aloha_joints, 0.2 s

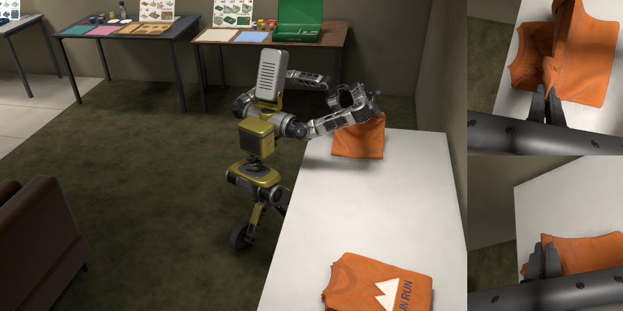R joints 150 57 -143 108 75 -83 109, 482 -422 974, 42 -51 -75, -88 -43 -20, 5. L joints 117 -18 -88 69 96 -77 24, 391 -232 975, 33 -27 -90, -88 -43 -20, 5. Torso joints 260. Base. Camera -1447 -1219 2133, 58 59 -57, 67 -74 -9
[2.037, -0.319, -1.528, 1.203, 1.682, -1.346, 0.419, 0.04, 2.612, 1.003, -2.491, 1.890, 1.315, -1.444, 1.895, 0.04, 0.260, 0.000, 0.000, 0.000]

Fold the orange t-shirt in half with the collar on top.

[1.991, -0.299, -1.542, 1.202, 1.680, -1.320, 0.397, 0.00, 2.525, 0.988, -2.437, 1.829, 1.346, -1.445, 1.863, 0.00, 0.260, 0.000, 0.000, 0.000]
